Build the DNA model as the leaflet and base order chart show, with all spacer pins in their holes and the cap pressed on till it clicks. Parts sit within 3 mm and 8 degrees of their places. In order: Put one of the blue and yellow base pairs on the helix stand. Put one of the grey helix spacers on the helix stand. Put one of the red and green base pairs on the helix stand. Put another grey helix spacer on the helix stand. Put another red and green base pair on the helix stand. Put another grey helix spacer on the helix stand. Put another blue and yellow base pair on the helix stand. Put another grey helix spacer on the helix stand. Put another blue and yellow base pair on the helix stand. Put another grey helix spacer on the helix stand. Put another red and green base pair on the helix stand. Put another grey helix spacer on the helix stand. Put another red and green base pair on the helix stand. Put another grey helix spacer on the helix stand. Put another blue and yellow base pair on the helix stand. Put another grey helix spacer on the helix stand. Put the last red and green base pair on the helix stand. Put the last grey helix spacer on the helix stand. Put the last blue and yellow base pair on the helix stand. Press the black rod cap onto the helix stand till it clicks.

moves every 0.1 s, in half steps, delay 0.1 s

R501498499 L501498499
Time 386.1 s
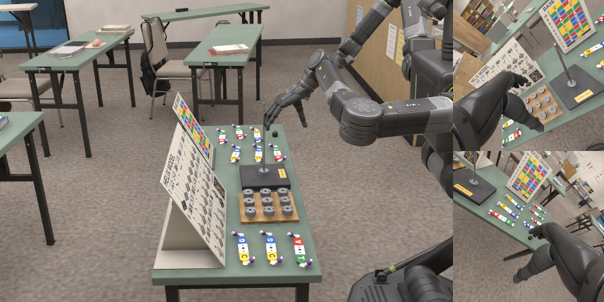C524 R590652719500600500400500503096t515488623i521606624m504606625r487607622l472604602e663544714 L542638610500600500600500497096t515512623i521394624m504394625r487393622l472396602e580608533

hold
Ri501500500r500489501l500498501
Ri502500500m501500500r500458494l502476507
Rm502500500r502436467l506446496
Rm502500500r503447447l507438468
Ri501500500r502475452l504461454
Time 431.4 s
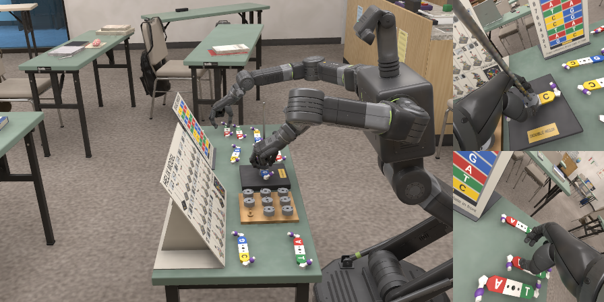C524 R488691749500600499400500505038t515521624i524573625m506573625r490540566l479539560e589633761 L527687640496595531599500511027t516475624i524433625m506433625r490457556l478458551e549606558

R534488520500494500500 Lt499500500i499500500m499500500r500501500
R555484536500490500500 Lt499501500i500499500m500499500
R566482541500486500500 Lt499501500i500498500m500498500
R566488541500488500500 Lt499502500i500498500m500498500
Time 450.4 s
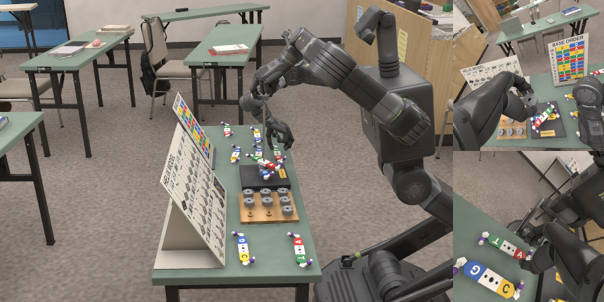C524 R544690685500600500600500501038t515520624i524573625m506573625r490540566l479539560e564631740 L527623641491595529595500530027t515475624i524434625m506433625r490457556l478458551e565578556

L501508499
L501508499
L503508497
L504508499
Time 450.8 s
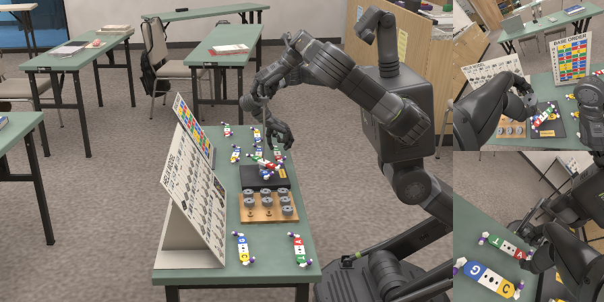C524 R544690685500600500600500501038t515520624i524573625m506573625r490540566l479539560e564631740 L527625641491595529595500531027t515475624i524434625m506433625r490457556l478458551e564578556

L503508497
L501508499
L501506499
hold
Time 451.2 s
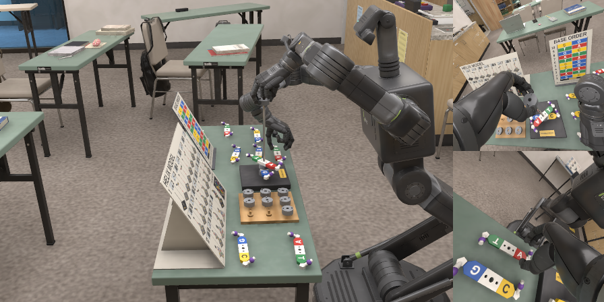C524 R544690685500600500600500501038t515520624i524573625m506573625r490540566l479539560e564631740 L527627641491595529595500531027t515475624i524434625m506433625r490457556l478458551e564579556

hold
hold
L503510497
L501526499
L501548499
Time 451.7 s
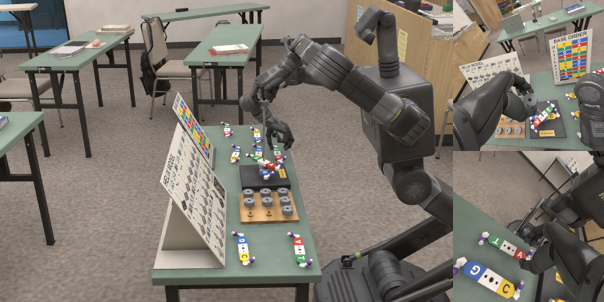C524 R544690685500600500600500501038t515520624i524573625m506573625r490540566l479539560e564631740 L527629641491595529595500531027t515475624i524434625m506433625r490457556l478458551e563580556

L501566499
L503584497e477532505
L503596497e476534510
L503602497e472542514
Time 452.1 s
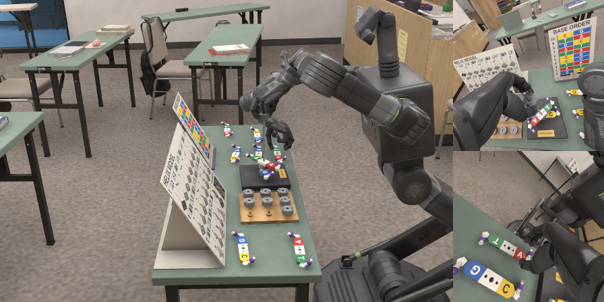C524 R544691685500600500600500501038t515520624i524573625m506573625r490540566l479539560e564631741 L527645641491595529595500531027t515475624i524434625m506433625r490457556l478458551e558586557

L503602500e469548517
L503600497e470550515
L503594497e472554517
L503578497e477542514
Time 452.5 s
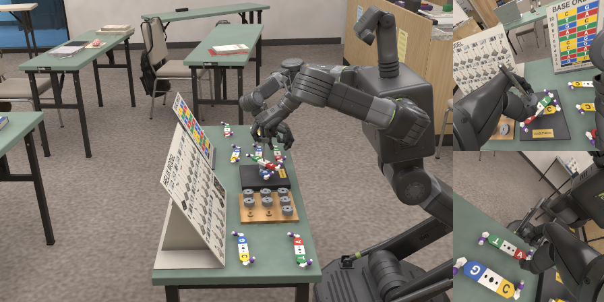C524 R544690685500600500600500501038t515520624i524573625m506573625r490540566l479539560e564631741 L527664641491595529595500531027t515475624i524434625m506433625r490457556l478458551e554594560

L501560499
L501538499
L501524499
L501514499
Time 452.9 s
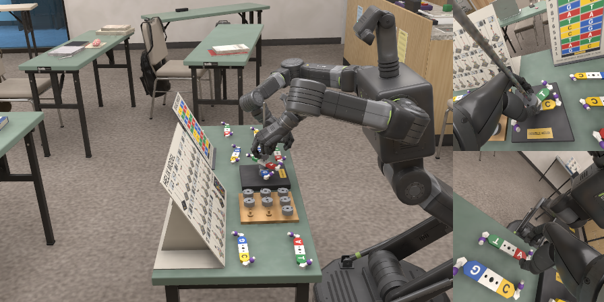C524 R544690685500600500600500501038t515520624i524573625m506573625r490540566l479539560e564631741 L527678641491595529595500531027t515475624i524434625m506433625r490457556l478458551e550602562

L501510499
L501506499
L503504497
hold
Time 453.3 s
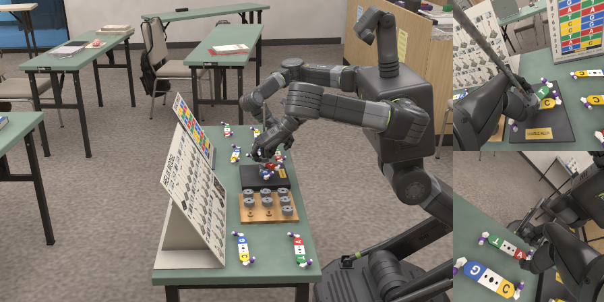C524 R544690685500600500600500501038t515520624i524573625m506573625r490540566l479539560e564631741 L527681641491595529595500531027t515475624i524434625m506433625r490457556l478458551e549604563

L503500497
hold
hold
R501506499 Lt500489498i500505499m500505499
R503516497 Lt499500500i500501500m500501500
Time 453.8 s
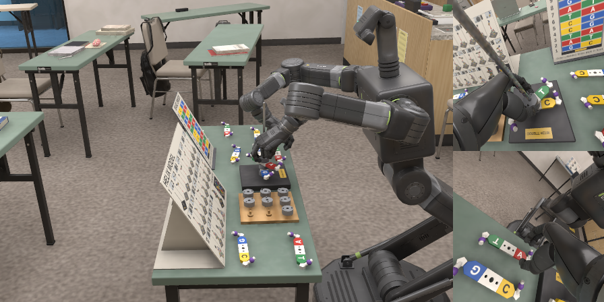C524 R544691685500600500600500501038t515520624i524573625m506573625r490540566l479539560e564631740 L527681641490595529595500531027t515475624i524434625m506433625r490457556l478458551e549604563

R503526497 L501500499t500501500i500499500m500499500
R503532497 Lt500501500i499498500m500498500
R501530499501498501500 Lt500501500i500498500m500498500
R501524499t500503500i500498500m500497500 L503496497t500502500i500497500m500497500
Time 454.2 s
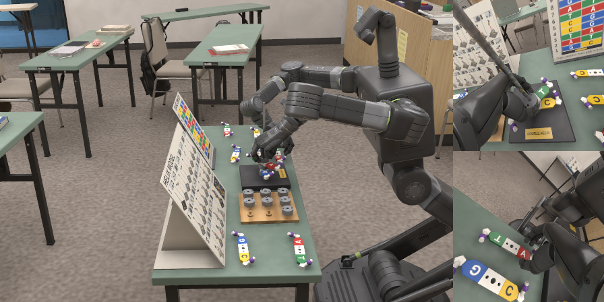C524 R544697685500600500600500502038t515520624i524573625m506573625r490540566l479539560e564634740 L527681641491595529595500531031t515477624i523432625m506430625r490457556l478458551e549604563

R501516499500500500500t500505500i500496500m500495500 L507480484t500507500i500492500m500493500r500501502l501502502
R501512499i500496500 L509464469t500506500r500502506l500501502
Rt500504500i500496500m500495500 L506456452t500504500r500501505l501502506e522470448
Rt500504500i500496500m500495500 L496458436r500501503l500500504e532474432
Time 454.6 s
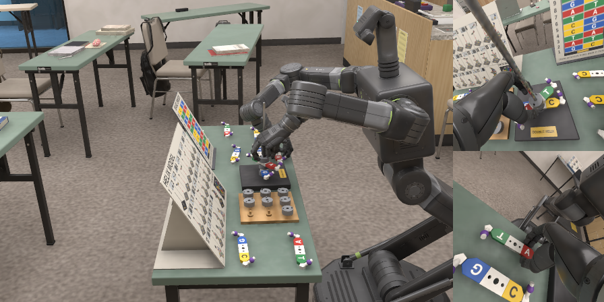C524 R544700685500600500600500502030t515524624i524569625m506568625r490540566l479539560e564636739 L528675635490595529595500531044t514483624i524424625m506424625r490459561l478460554e552600556

Ri500496500m500495500e497496497 L482472422r500500502l500501502e536486417
Rt500504500i500496500m500495500 L472488415r500500502l500500502e537504407
Rt500505500i500496500m500495500 L474496428500506500500r500500502e536508422
Rt499500500i500496500m500500499 L483504446500512500500r500500502e532510438
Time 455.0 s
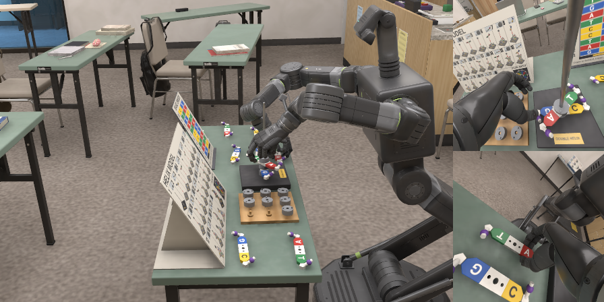C524 R544700685500600500600500502024t516526625i524565625m506564626r490540566l479539560e563635739 L523672621491595529595500531045t514483624i524424625m506423625r490459563l478460557e558599543

Rt499505499i499499500m500498499 L486504463500522500500m501500500r500500502l500500502
R503496500t500513497i499496499m500494498r500500498l500500498 L487502470500530500500r500500502
R501474499t501521494i498493498m500490497r500500497 L489504472500534500500
R500446497t502523493i499490497m500489496l501500497 L490506470500538500500r500501501l501501501
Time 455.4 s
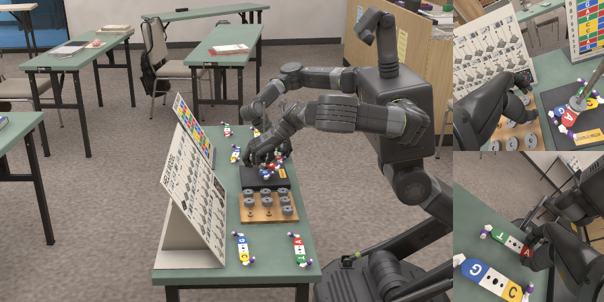C524 R544699685500600500600500502022t515527625i524564626m506564626r490540565l479540558e563635740 L520673613497595531599499510045t514483624i524424625m507423625r490459565l478460559e566602528

R496422493t502523493i499489497m499488495r500500497e497462497 L489508466500538500500e536512456
R494416489t502522493i499489496r500500497l501500498e493458493 L485510462501538501500e533510459
R494436486500510500500l500500498 L485512462501538501500e530518465
R496466490501518499500r500500497l500500498 L488514462500536500500e527528465
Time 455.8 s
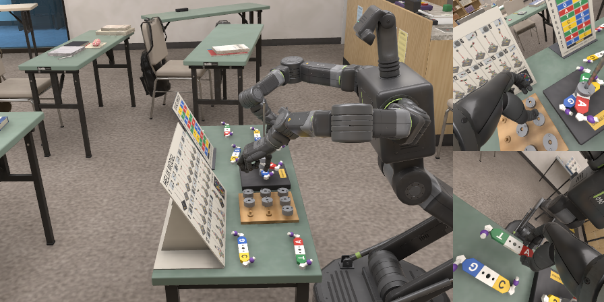C524 R543684683500600500600500499021t515528624i524563625m506563626r491540561l479540556e563627739 L517676605506595530598499482045t514483624i524424625m507423625r490460566l479461560e573605519

R496478493501528499500 L488510467500536500500
R496476493500532500500i498490497r499500497l500500498 L489508474501538501500e511522483
R493466487500536500500 L490506479500538503500e507532484
R489454480500538500500r500501498l500501498 L493506479499536501500e504532487
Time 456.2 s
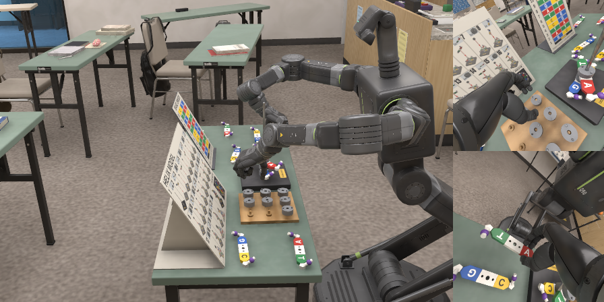C524 R542678681500600501597500477021t515528624i524564625m506563625r490540559l479540553e564626741 L515678599513595528590500457045t514483624i524424625m507423625r490460566l479461560e576611514

R487448476501540501500 L493506482500534500500e499530493
R487446476501540501500 L493506482501528501500e497526497
R489450477500540500500r499501499l500501499 L492518472500518500500
R489444477500540500500 L488526462
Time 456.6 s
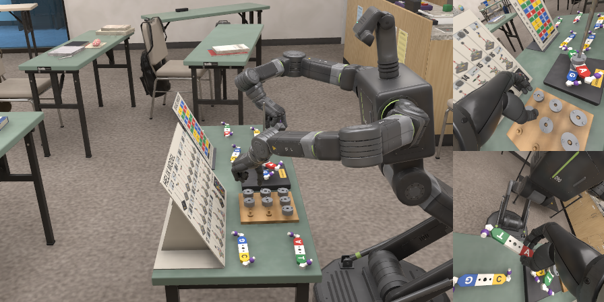C524 R538667675500600501587500450021t515528624i523564625m506563625r490541557l479541552e565621741 L513680594519595525580500440045t515483624i524424625m507423625r490460566l479461560e576616513

R490450479501538499500 L492534466
R486448477500538500500r500501499 L494526480
R486448477500540500500 L497514494
R487448479500540500500e506470500
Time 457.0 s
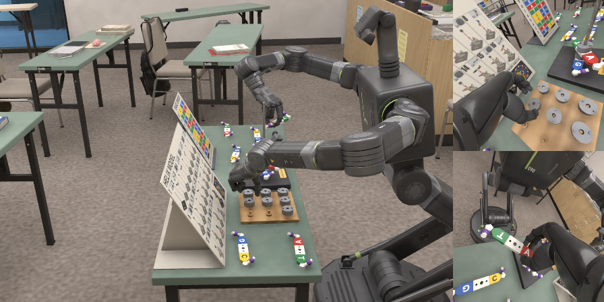C524 R535657671501600502569500428021t515528624i523564625m506563625r490542556l478541551e566617742 L511687589519595525580500440045t514483624i524424625m507423625r490460566l479461560e577620512

R489446477500540500500
R489446477500540500500 L504496501
R487446476500540500500
R486448477500540500500
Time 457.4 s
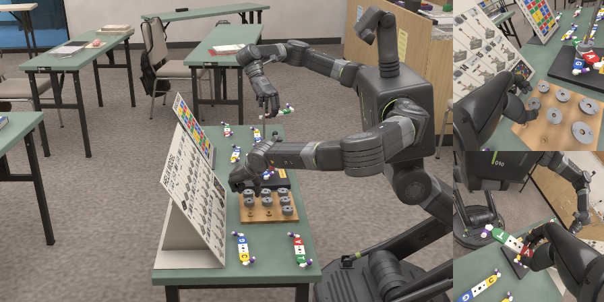C524 R533648666502600502548500413021t515528624i523564625m506563625r490542556l478541551e567612742 L511686590519595525580500440045t515483624i524424625m507423625r490460566l479461560e577620512

R489448477500540500500
R489448477500540500500e509466497
R489448477500540500500e510464496
R487448479500538500500e509468494
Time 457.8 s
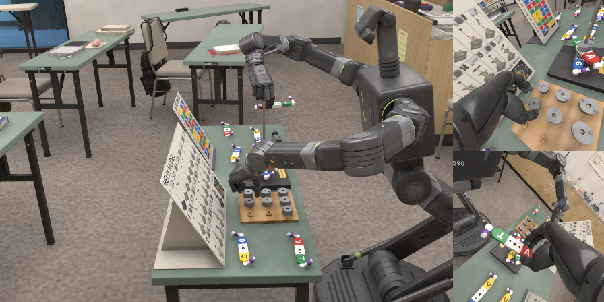C524 R529635661503600501517500402021t515528624i523564625m506563625r490542556l478541551e569604741 L511686590519595525580500440045t515483624i524424625m507423625r490460566l479461560e577620512

R489450480500538500500e509470494
R490454482500538500500e511466494
R493464484499538501500
R497476489500536500500
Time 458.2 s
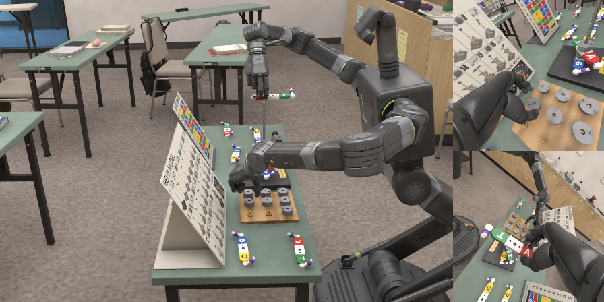C524 R527627657504600500489500401021t515528624i523564625m506563625r490542556l478541551e571597740 L511686589519595525580500440045t514483624i524424625m507423625r490460566l479461560e577620512

R494478491500530500500
R492476486500522500500
R482468467499512501500
R472464449
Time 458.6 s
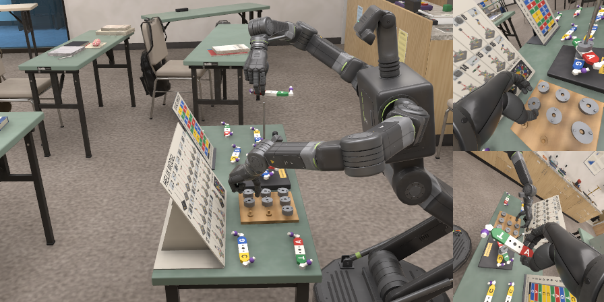C524 R524622653504600499473500404021t515528624i523564625m506563625r490542556l478541551e571593737 L511686590519595525580500440045t515483624i524424625m507423625r490460566l479461560e577620512

R469480443e468480442
R473504450e472490452
R483520472e482504476
R494524491e490508493
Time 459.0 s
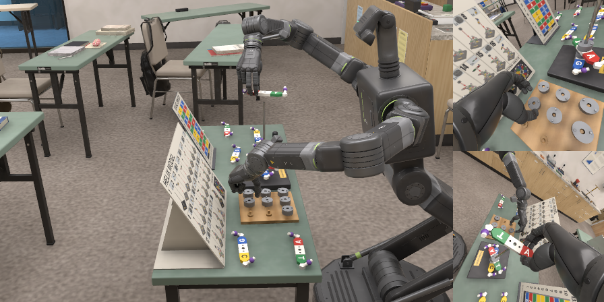C524 R518621642504600499473500404021t515528624i523564625m506563625r490542556l478541551e566591728 L511686589519595525580500440045t515483624i524424625m507423625r490460566l479461560e577620512

R501518501
Rt501522493r500501499
hold
hold
hold
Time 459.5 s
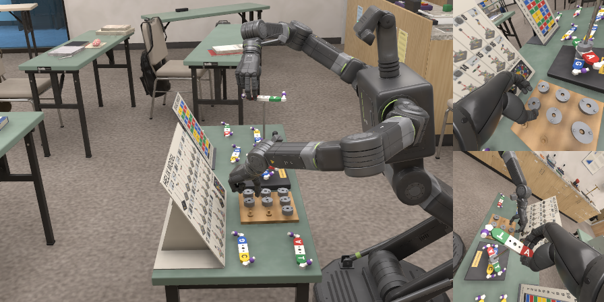C524 R518624642503600499473500404021t515528624i523564625m506563626r490543556l478541551e565592728 L511686589519595525580500440045t515483624i524424625m507423625r490460566l479461560e577620512

hold
R504498504 L501498504
hold
hold
hold
